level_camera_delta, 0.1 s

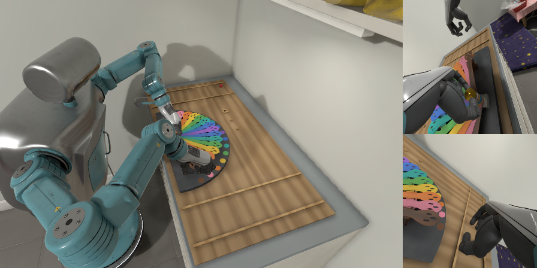R -6 596 464, 0 100 0, 100 0 6, 13, tips 17 27 107, 17 67 108, 6 43 74. L -115 644 712, 0 100 1, -76 -1 65, 11, tips 18 -28 106, 18 -64 107, 7 -44 68. Base. Camera 719, 1 67 74, 100 -1 0

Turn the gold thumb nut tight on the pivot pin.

R500500500t500500500i500500500m500500500 L501501499499547500489t499496498i501506498m500500498 B500500500
